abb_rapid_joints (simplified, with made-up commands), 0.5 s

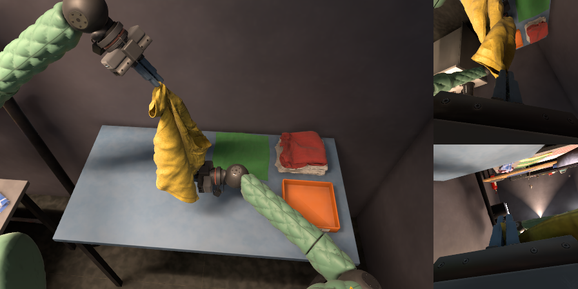R joints 36 57 -53 113 145 -45 94, 644 -128 164, -3 100 -8, -100 -3 0, 4. L joints 95 22 -56 105 108 -87 -37, 626 -121 616, -4 -59 -81, 80 -50 32, 3. Torso joints 679. Base. Camera 44 -324 1097, 63 6 -77, 8 -100 -1
T_ROB_R: MoveAbsJ [36.4,56.6,-53.3,113.2,144.7,-44.7,94.3], v10, fine, tool0;
T_ROB_R: g_MoveTo 3.8;
T_ROB_L: MoveAbsJ [94.9,22.3,-56.2,105.4,108.2,-86.6,-37.5], v10, fine, tool0;
T_ROB_L: g_MoveTo 3.1;
Set_torso [679.1];
Set_base [0.0,0.0,0.0];

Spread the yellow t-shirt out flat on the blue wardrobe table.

T_ROB_R: MoveAbsJ [45.9,57.3,-55.4,105.6,140.0,-60.0,97.3], v150, fine, tool0;
T_ROB_R: g_MoveTo 6.1;
T_ROB_L: MoveAbsJ [96.4,23.2,-57.5,109.8,103.5,-87.8,-42.6], v40, fine, tool0;
T_ROB_L: g_MoveTo 6.0;
Set_base [-0.1,0.0,0.0];
